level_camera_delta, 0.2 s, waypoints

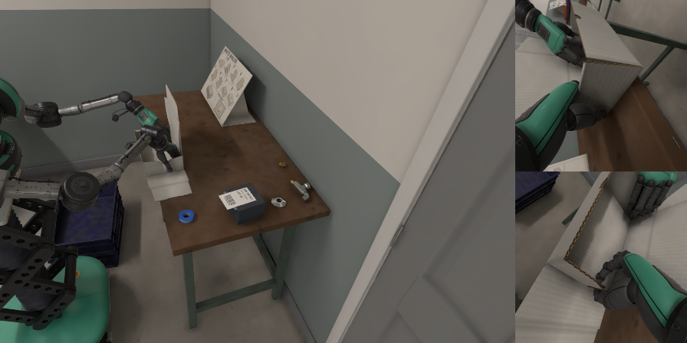R -291 868 1064, 34 92 -17, -18 24 95, 40, tips 15 39 123, 23 50 119, 3 139 114, -14 120 116, -26 106 100. L -386 865 1303, 54 79 29, -49 1 87, 9, tips 17 -53 123, 22 -76 125, 4 -78 125, -12 -78 122, -28 -79 109. Base. Camera 1771, 5 63 78, 100 -8 0

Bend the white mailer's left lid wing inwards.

R501511496493499501485t503515495i497491495m509487508r500499501l497500500 L498497498502502498504t500502499i500498500m500497500r500498500l500498500
